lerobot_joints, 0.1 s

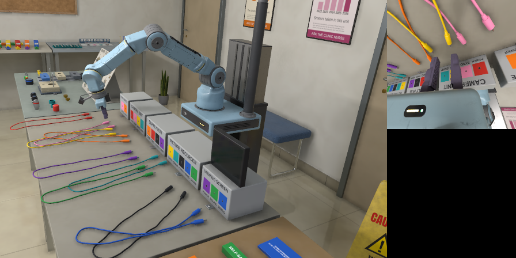R joints -9 56 -25 79 3 77 152, 623 -37 83, -24 8 -97, -28 -96 0, 24. Torso joints 557. Base. Camera 1022 1463 630, -48 -80 -37, -87 49 7
{"j1.pos": -9.0, "j2.pos": 55.9, "j3.pos": -24.8, "j4.pos": 79.3, "j5.pos": 3.2, "j6.pos": 77.2, "j7.pos": 152.3, "grip.pos": 33, "t1.pos": 557.1, "forward.pos": 0.0, "left.pos": 0.0, "turn_left.pos": 0.0}

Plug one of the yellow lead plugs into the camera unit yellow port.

{"j1.pos": -9.1, "j2.pos": 57.7, "j3.pos": -24.5, "j4.pos": 80.9, "j5.pos": 5.9, "j6.pos": 73.4, "j7.pos": 153.0, "grip.pos": 33, "t1.pos": 557.0, "forward.pos": 0.0, "left.pos": -0.3, "turn_left.pos": 0.0}
